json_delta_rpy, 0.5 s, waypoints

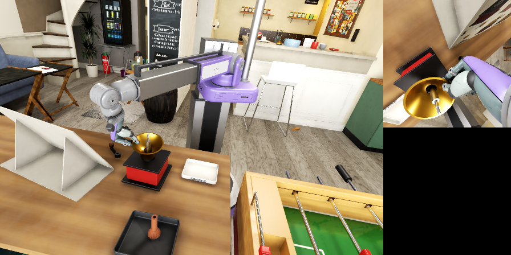R 550 -493 158, -14 76 -63, -34 -63 -70, 0, tips 13 42 121, 23 53 121, 6 53 122, -8 28 64, -17 31 56. Base. Camera 1230 -431 612, -85 19 -48, 16 98 10

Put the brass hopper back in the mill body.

{"arm": {"position": {"x": -6.5, "y": 0.4, "z": -3.6}, "rotation": {"roll": 1.6, "pitch": -5.6, "yaw": -0.1}, "thumb": {"thumb_x": 11.0, "thumb_y": 36.0, "thumb_z": -24.0}, "index": {"index_x": -3.9, "index_y": -16.2, "index_z": -7.8}, "middle": {"middle_x": -1.7, "middle_y": -19.6, "middle_z": -11.7}, "ring": {"ring_x": -0.2, "ring_y": 0.0, "ring_z": -1.1}, "little": {"little_x": 0.5, "little_y": 0.0, "little_z": 0.8}}}
